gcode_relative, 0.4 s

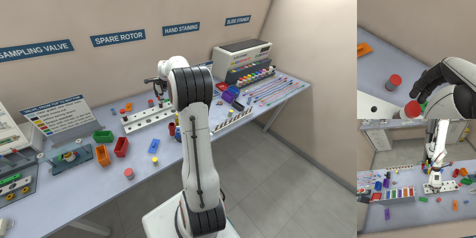R 750 -190 133, 0 1 -100, 98 -18 0, 47, tips 21 32 176, 33 100 178, 9 101 178, -14 57 94, -31 55 84. Base. Head -32 45. Camera 11 113 702, 60 -37 -70, -52 -85 0

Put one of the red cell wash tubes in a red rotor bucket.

G91 G1 X0.2 Y0.3 Z-0.2 A0.0 B0.0 C0.0 S31.6
M100 (thumb) 0.1 5.1 0.0
M100 (index) 0.0 -6.9 0.0
M100 (middle) 0.0 -6.9 0.0
